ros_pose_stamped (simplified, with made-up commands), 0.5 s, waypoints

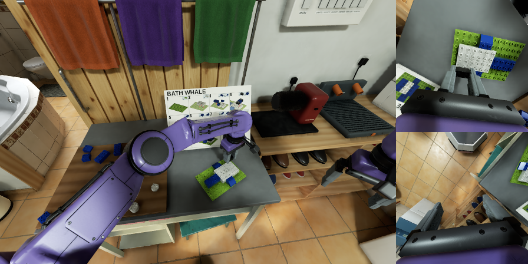R 350 -377 237, 0 0 -100, 50 86 0, 94. L 561 -103 71, -1 0 -100, -63 78 1, 30. Base. Camera 132 5 639, 71 5 -70, 7 -100 0
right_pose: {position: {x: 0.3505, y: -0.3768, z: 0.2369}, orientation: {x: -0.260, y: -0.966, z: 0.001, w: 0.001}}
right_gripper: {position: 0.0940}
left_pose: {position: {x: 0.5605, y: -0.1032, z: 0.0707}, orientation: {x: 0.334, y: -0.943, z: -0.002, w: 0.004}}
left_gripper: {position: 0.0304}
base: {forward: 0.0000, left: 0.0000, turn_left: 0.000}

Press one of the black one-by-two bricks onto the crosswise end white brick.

right_pose: {position: {x: 0.3504, y: -0.3761, z: 0.2371}, orientation: {x: -0.260, y: -0.966, z: 0.001, w: 0.001}}
left_pose: {position: {x: 0.5622, y: -0.1036, z: 0.0608}, orientation: {x: 0.337, y: -0.942, z: -0.003, w: 0.000}}
left_gripper: {position: 0.0004}
base: {forward: 0.0000, left: 0.0000, turn_left: -0.001}
